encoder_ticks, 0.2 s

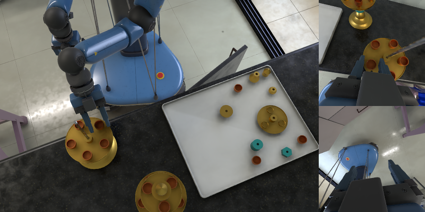R joints 1 -30 140 0 -109 -2, 240 -220 -1, 0 0 -100, 0 -100 0, 94. L joints -43 32 87 -34 -96 50, 598 -92 145, 61 20 -77, 31 -95 0, 43. Torso joints 639. Base. Camera 910 74 1062, -37 3 -93, 8 100 0
2065,1702,3640,2048,802,2031,94,1563,2412,3038,1659,961,2618,43,639,0,0,2048

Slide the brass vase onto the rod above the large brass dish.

2065,1702,3640,2048,802,2031,94,1563,2414,3041,1658,957,2615,43,639,0,0,2048
